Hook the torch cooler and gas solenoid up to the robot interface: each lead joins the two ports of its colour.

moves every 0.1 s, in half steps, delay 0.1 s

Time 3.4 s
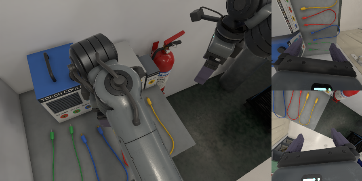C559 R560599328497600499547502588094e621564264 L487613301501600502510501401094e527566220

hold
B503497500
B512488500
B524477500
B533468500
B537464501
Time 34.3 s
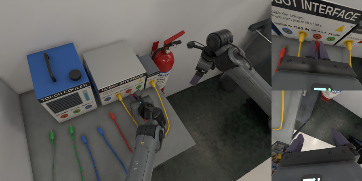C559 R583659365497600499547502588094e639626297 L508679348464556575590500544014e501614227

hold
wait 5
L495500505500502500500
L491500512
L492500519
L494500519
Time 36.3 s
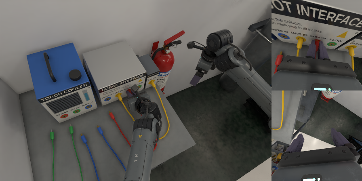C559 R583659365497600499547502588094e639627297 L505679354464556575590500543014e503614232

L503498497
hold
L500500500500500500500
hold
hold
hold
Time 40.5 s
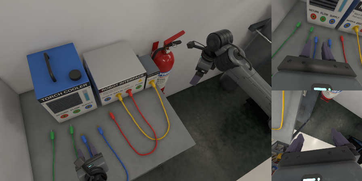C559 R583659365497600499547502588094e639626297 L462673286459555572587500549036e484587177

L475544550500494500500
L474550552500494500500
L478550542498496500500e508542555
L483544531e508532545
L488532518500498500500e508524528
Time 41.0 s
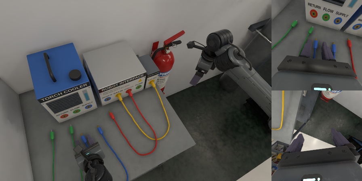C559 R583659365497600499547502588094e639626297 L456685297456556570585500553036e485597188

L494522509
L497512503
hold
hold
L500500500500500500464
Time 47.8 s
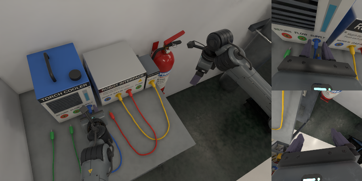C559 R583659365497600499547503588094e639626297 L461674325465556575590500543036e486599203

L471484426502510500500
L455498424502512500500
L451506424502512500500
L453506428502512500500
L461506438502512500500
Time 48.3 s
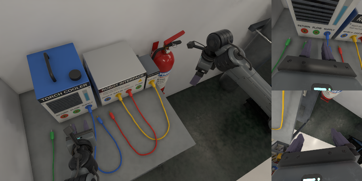C559 R583659365497600499547503588094e639626297 L451671305472555579594500533036e483591186

L466504451502510500500
L475504464502506500500
L485502476500504500500
L492502488
hold
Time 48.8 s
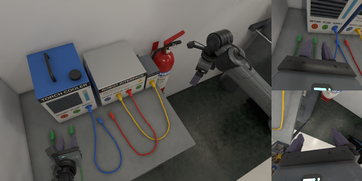C559 R583659365497600499547502588094e639626297 L444672294477554581596500527036e483588182

hold
hold
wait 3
L495518521500498500500
L488536543502496500500
L487546557502496500500
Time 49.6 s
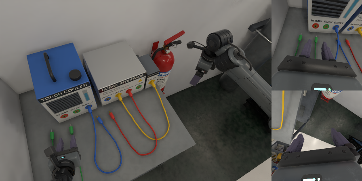C559 R583659365497600499547502588094e639626297 L443675297477554581596500528036e484593187

L485550558500496500500
L487548548
L490544535500498502500
L494534519
L495524511
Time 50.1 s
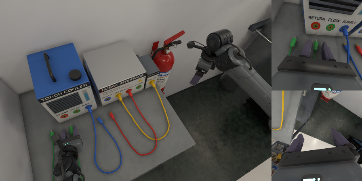C559 R583659365497600499547502588094e639626297 L440687309475554581595500530036e487603201

hold
hold
hold
L502502500500500500464
hold
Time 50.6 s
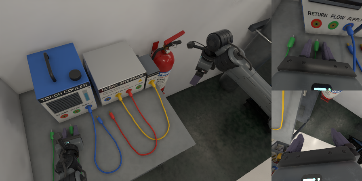C559 R583659365497600499547502588094e639626297 L439690310474554580595501530036e489606204

L500500500
hold
hold
hold
hold
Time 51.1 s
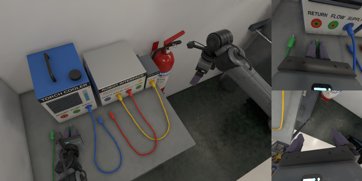C559 R583659365497600499547502588094e639626297 L439690311474554580595500530014e489606204

hold
L508476502500498500500
L517454506500496500500
L530452513500490500500
L546464525500484498500
L544480534500484498500
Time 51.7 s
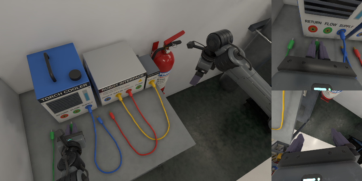C559 R583659365497600499547503588094e639626297 L444681313470554579593500536014e486601199

L529490537500488500500
L511496531502492500500e505504526
L499498522
L495500511
L499500504
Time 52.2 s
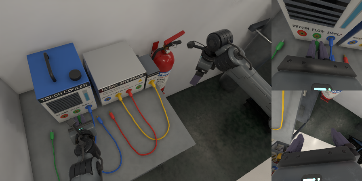C559 R583659365497600499547502588094e639626297 L449679320464553577590499543014e487602204

hold
hold
hold
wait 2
L495500505498500500500
L489500512
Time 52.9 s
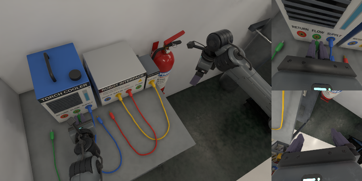C559 R583659365497600499547502588094e639626297 L449680321464553576590500543014e487602205

L488498518
L490500518
L492498519
L489498520
L489496522
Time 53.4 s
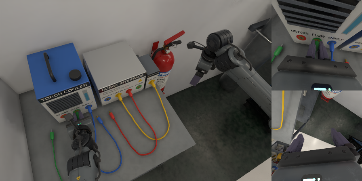C559 R583659365497600499547502588094e639626297 L447679324464554576590500543014e488603209

L488496524
hold
hold
L496496507
L501498496
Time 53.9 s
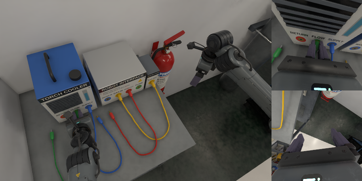C559 R584659364497600499547503588094e639626297 L446680325464555575590500543015e489603210

L501498496
L503498497
hold
hold
L500500498500500500500
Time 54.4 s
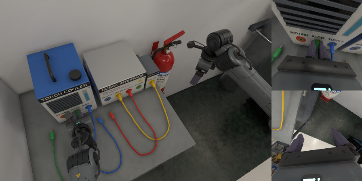C559 R583659365497600499547502588094e639626297 L446680325464554576590500543015e488603209

hold
hold
hold
L500500500
hold
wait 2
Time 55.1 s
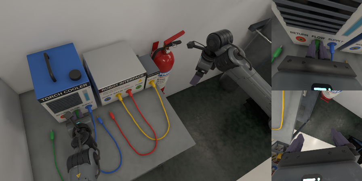C559 R583659365497600499547502588094e639626297 L446680325464554576590500543015e489603209

L500500500500500500522
hold
hold
hold
hold
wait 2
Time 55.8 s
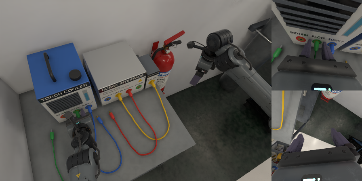C559 R583659365497600499547502588094e639626297 L446680325464554576590500543037e489603209

hold
L511476478
L526454457
L547456453500498502500
L575472466500496500500
L597490480500494498500
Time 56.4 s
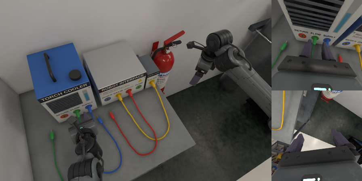C559 R583659365497600499547503588094e639626297 L454671317462554575590501544037e485598199

L603500490500492500500
L604506492498490500500
L602506494498492500500
L590506493500494500500
L575504494500494500500
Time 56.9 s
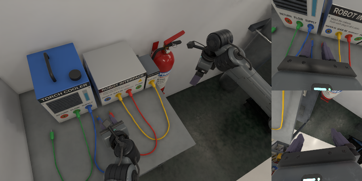C559 R583659365497600499547502588094e639626297 L482672314457555572586500551037e486600196

L556504496498494500500
L537502500
L516502500
hold
hold
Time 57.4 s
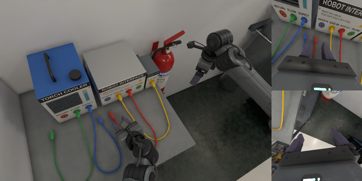C559 R583659365497600499547502588094e639626297 L493672314455555570584500554037e488605198

hold
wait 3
L490516518
L477534538
L471544549
L468550550500502500500
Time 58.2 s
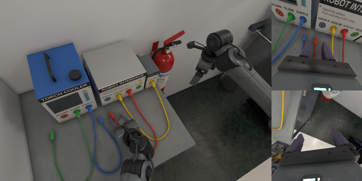C559 R583659365497600499547502588094e639626297 L489679320455555570584500554037e491608204

L474550541
L483542529
L490532518
L493522511
L495512503
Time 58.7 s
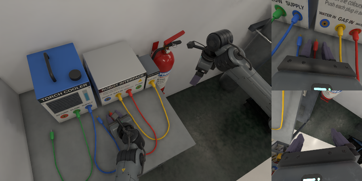C559 R583659365497600499547502588094e639626297 L484689328456555571585501553037e495613211

L500504500
hold
L500500500500500500464
hold
hold
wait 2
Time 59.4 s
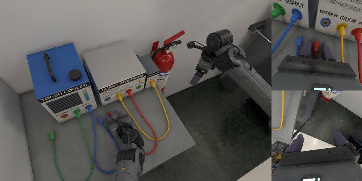C559 R583659365497600499547502588094e639626297 L484690328456555571585500553032e496614212

hold
hold
hold
L495468497e484478490
L487434495
L475412490500502498500
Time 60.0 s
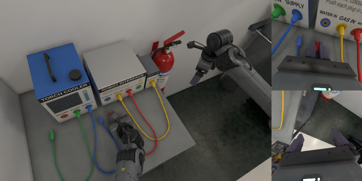C559 R584659365497600499547502588094e639626297 L483685328456555571585500553015e492610210

L469406485
L452414475500504500500
L435430469500504500500
L421456460500506500500
L412480456500508500500
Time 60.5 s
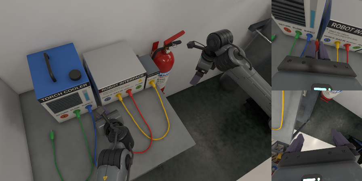C559 R583659365497600499547502588094e639626297 L472664322458555572586500551015e485599200

L408498455500508500500
L408512461500508500500
L411534476500508500500
L418552490500506500500
L441560505
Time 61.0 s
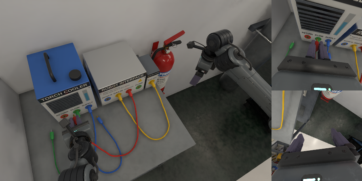C559 R583659365497600499547502588094e639626297 L445667312464556575590500544015e484595194

L462558514
L477546513500500500500
L486530509
L493514505
L500504502
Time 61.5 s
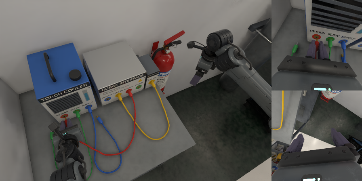C559 R583659365497600499547502588094e639626297 L436679315465555575590499543015e487601202

hold
hold
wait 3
L494500507
L489500512
L490498518
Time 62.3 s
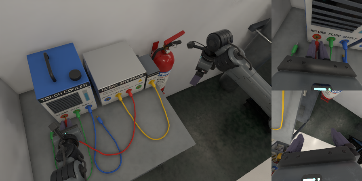C559 R583659365497600499547502588094e639626297 L436679315464555575590500543015e487602203

L492498519
L492498519
L491498521
L489496522
L488496524
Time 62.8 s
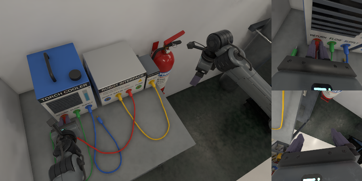C559 R584659365497600499547502588094e639626297 L434679318465556575590500543015e488602208

L491494521
L492494517
L496496507
L502498498
L503498497
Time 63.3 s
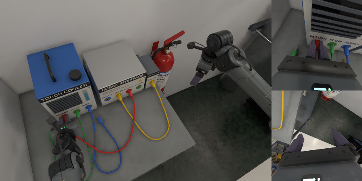C559 R584659365497600499547502588094e639626297 L433679319465556575590500543015e488603209

hold
L502498498502500500500
hold
hold
L500500500500500500500
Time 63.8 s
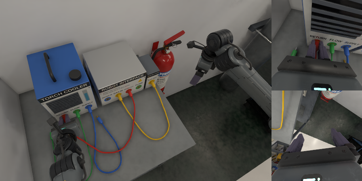C559 R583659365497600499547502588094e639626297 L433680319464556575590500543015e488603208

hold
hold
hold
L500500498500500500521
hold
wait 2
